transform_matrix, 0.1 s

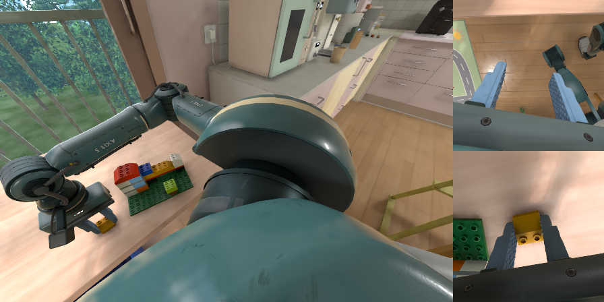R 413 -113 17, -1 0 -100, 44 90 -1, 30. L 392 186 221, 0 0 -100, -66 -75 0, 54. Base. Head -71 45. Camera 56 -77 439, 23 -67 -71, -95 -32 0
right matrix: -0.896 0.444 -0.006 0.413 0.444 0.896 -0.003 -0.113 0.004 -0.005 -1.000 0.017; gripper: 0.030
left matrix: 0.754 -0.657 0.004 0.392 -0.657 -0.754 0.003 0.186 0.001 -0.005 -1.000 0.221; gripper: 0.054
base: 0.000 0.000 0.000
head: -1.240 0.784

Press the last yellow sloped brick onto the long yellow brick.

right matrix: -0.896 0.444 -0.006 0.413 0.444 0.896 -0.003 -0.113 0.004 -0.005 -1.000 0.026; gripper: 0.000
